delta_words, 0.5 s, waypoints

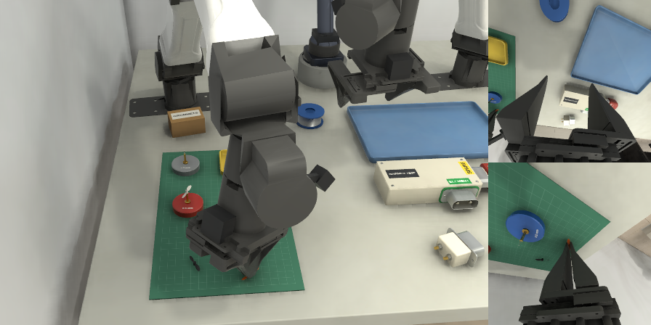R 9 478 407, -18 96 -19, 74 0 -67, 3. L 187 383 668, 3 100 6, 98 -4 19, 75. Camera 493, 0 61 79, 100 0 0

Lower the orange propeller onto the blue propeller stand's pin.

R left 4 up 43 away 10 tipnear 1 cw 14 close 2
